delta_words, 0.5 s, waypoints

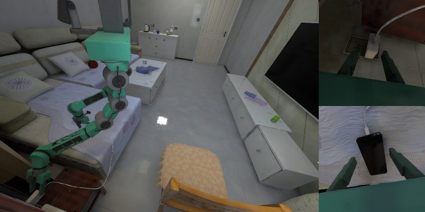R -595 853 673, 0 100 0, 99 0 -17, 92. L -659 891 204, -14 82 -56, 97 0 -24, 55. Base. Camera 1334, 5 63 78, 100 -9 0

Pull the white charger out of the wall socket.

R left 3 down 37 near 12 L left 7 down 36 near 23 tipaway 0 B500500500
